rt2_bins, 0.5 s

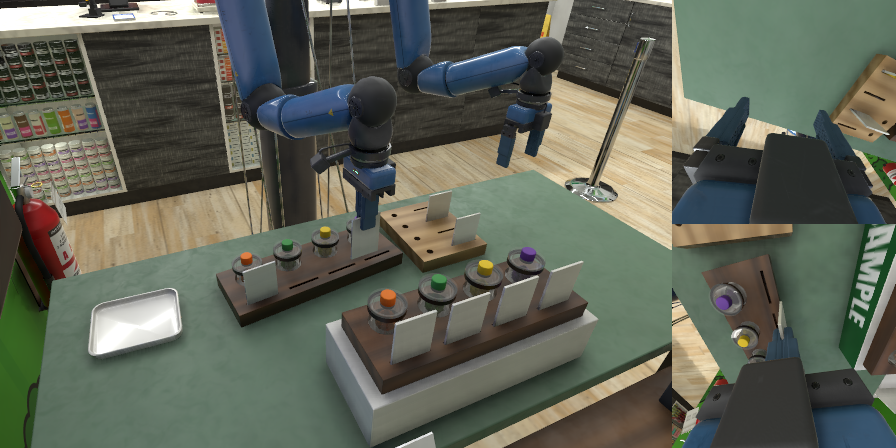R 473 -164 1008, 0 1 -100, 100 -10 0, 3. L 456 296 1012, 0 0 -100, 0 -100 0, 94. Base. Camera 1001 -597 1466, -68 47 -56, 56 83 1

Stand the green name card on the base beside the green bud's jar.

0 107 50 119 128 128 133 255 128 128 128 128 128 128 0 128 128 128
